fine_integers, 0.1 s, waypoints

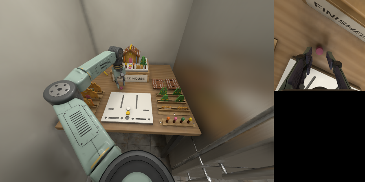R 803 127 51, 0 0 -100, 46 -89 0, 38. Base. Head 0 43. Camera 239 0 503, 73 0 -68, 0 -100 0
80316,12739,5050,-30512,-7354,-21,3789,0,0,0,-1,7508

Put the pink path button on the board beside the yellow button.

80333,12727,3215,-30510,-7352,-49,3789,-45,17,-1,-169,7456
